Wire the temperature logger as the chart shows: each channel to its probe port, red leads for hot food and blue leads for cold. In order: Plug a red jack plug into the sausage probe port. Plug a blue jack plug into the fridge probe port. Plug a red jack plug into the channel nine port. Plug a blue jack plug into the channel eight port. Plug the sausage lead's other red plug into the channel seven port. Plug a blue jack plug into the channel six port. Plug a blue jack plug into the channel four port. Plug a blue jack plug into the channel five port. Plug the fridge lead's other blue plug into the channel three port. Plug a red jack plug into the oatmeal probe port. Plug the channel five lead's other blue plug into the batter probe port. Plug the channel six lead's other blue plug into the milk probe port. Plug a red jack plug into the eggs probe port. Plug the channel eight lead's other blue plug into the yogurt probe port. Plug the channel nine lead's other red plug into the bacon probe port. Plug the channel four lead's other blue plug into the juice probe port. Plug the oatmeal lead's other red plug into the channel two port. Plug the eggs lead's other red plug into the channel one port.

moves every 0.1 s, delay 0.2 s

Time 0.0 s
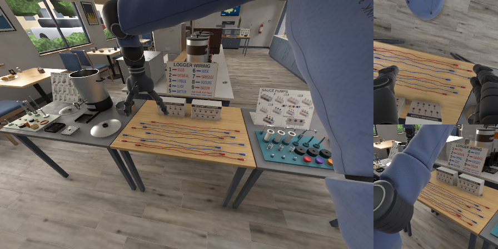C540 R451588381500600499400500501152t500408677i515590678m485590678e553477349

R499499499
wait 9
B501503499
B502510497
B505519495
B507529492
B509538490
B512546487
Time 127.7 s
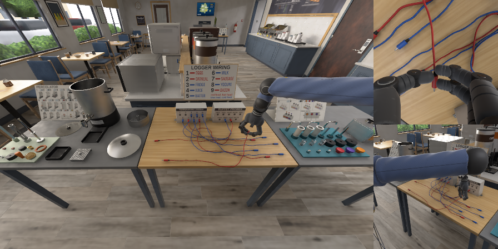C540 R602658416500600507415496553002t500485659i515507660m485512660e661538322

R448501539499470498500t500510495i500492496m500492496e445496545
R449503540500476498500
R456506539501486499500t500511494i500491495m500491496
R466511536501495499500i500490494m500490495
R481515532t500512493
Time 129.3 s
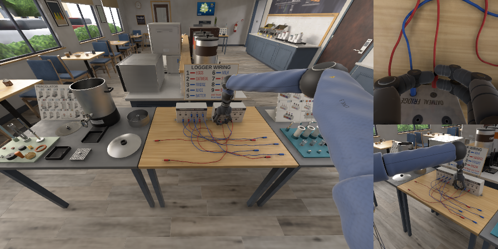C540 R568669454500600505400500499001t500486659i515507661m485512661e614543358

hold
hold
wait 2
R499497501501499500500
R499497503502499500500
R499498503e496502502
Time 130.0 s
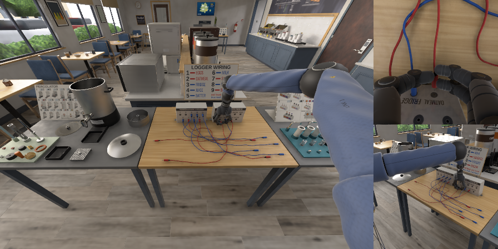C540 R568668454500600505400500499001t500486659i515507661m485512661e614543358

R499499503e494503503
R499498504e492503504
R499498504
R499498503
R499498502
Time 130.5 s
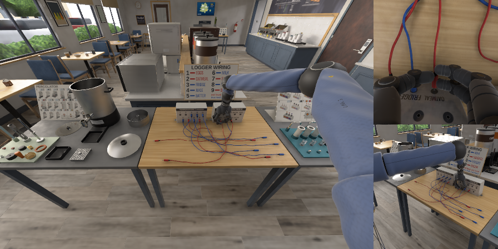C540 R568669456500600507400500499001t500486659i515507661m485512661e613542359

hold
hold
hold
R499498501
R499498503
R499498504
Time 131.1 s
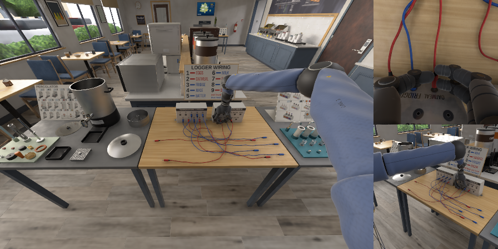C540 R568669457500600507400500498001t500486659i515507661m485512661e612542359

R499498505
R499498506
R499498507
R499498507
R500498503t500518488i500485491m500484491
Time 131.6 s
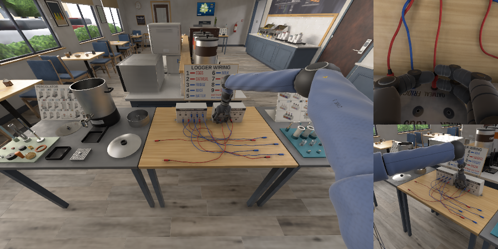C540 R568669459500600506400500498001t500486659i515507661m485512661e611543361

R500497499
R500498498
R499498496
R499498498
R499498501
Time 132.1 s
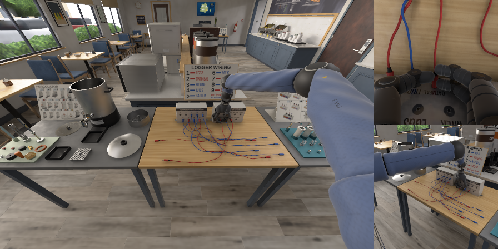C540 R568669459500600507400500499001t500486660i515507661m485512661e610543360

Rt500516490i500488492m500487492
R499498500t500506495i500498496m500495496
Rt500497499i500509498m500504498
R500498499t500493500i500512499m500507499
Rt500492500i500512500m500507499
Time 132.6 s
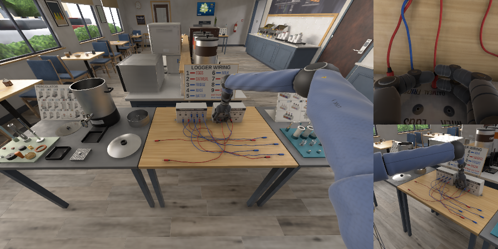C540 R568669460500600507400500499002t500486659i515508660m485512661e610543360

Rt500493500i500507501m500505500
Rt500497499i500501500m500500501
R499491497t500495500i500502500m500503500
R499480493m500502500
R500465485t500498501
